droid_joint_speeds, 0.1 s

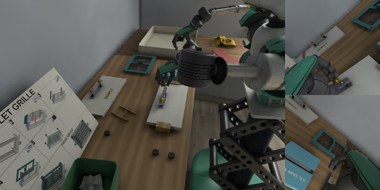R joints 75 104 -67 136 71 -57 41, 411 -342 155, 0 -1 -100, 100 0 0, 34, tips 14 23 124, 24 71 126, 7 72 126, -10 40 66, -21 39 60. L joints 107 28 -105 121 54 -80 99, 445 -5 102, 0 0 -100, -100 2 0, 10, tips 15 -34 124, 25 -59 126, 6 -58 126, -10 -43 56, -22 -42 51. Torso joints 223. Camera 334 862 638, 21 -79 -57, -97 -25 0

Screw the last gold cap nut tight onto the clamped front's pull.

[0.00, 0.00, 0.00, 0.01, 0.00, 0.00, 0.01, 0.65, 0.000, 0.000, 0.000, 0.000, 0.000, 0.000, 0.000, 0.000, 0.000, 0.000, 0.000, 0.000, 0.000, 0.000, 0.000, -0.06, -0.02, -0.03, 0.00, -0.08, 0.00, 0.05, 1.00, 0.000, 0.000, 0.000, 0.000, 0.000, 0.000, 0.000, 0.000, 0.000, 0.000, 0.000, 0.000, 0.000, 0.000, 0.000, 0.000]
